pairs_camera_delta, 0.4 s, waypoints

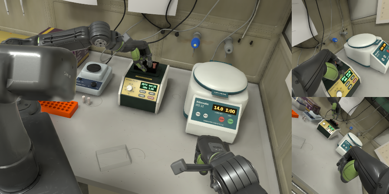R 142 176 673, -8 58 81, 8 -81 59, 0, tips 21 44 81, 18 48 125, 6 44 74, -10 40 66, -23 39 60. L 3 -116 924, 37 76 54, -64 63 -45, 5, tips 15 -33 124, 16 -61 126, 7 -44 74, -10 -40 66, -22 -40 59. Camera 685, 9 -79 -61

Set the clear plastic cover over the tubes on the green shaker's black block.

R: position x=+0 y=+0 z=+0 thumb thumb_x=+0 thumb_y=+0 thumb_z=+0 index index_x=+0 index_y=-1 index_z=+0 middle middle_x=+0 middle_y=+0 middle_z=+0 ring ring_x=+0 ring_y=+0 ring_z=+1 little little_x=+0 little_y=+0 little_z=+0 | L: position x=-24 y=+49 z=-46 rotation rx=+4.7 ry=+22.6 rz=+22.9 grip=+1 thumb thumb_x=+0 thumb_y=+0 thumb_z=+0 index index_x=+0 index_y=+0 index_z=+0 middle middle_x=+0 middle_y=+0 middle_z=-1 ring ring_x=+0 ring_y=+0 ring_z=+0 little little_x=+0 little_y=+0 little_z=-1
